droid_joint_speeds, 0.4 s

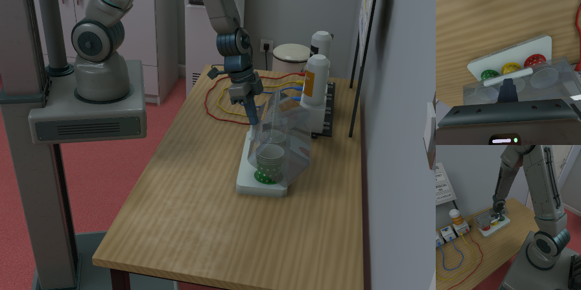R joints 20 26 4 134 -67 7 82, 461 -134 144, 26 -16 -95, 53 85 1, 0. Torso joints 550. Base. Camera 163 -1371 856, 14 84 -53, 99 -15 2

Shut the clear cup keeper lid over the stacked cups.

[-0.90, 0.17, -1.01, 0.13, -0.16, -0.54, 0.33, 1.00, 0.000, 0.000, 0.000, 0.000]
